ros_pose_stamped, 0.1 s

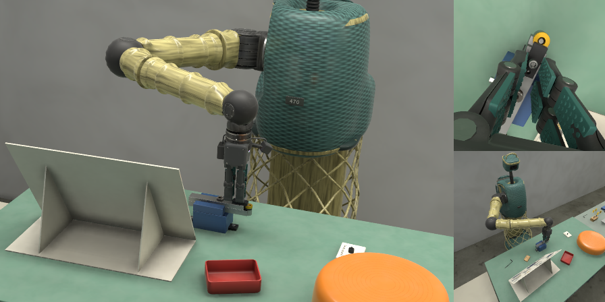R 776 -8 106, 0 -1 -100, 99 15 0, 17. Camera 2304 463 902, -87 -28 -39, -33 94 4
pose: {position: {x: 0.7759, y: -0.0076, z: 0.1063}, orientation: {x: 0.650, y: 0.760, z: -0.004, w: 0.001}}
gripper: {position: 0.0166}

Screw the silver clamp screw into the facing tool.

pose: {position: {x: 0.7810, y: -0.0048, z: 0.1071}, orientation: {x: 0.471, y: 0.882, z: -0.004, w: 0.002}}
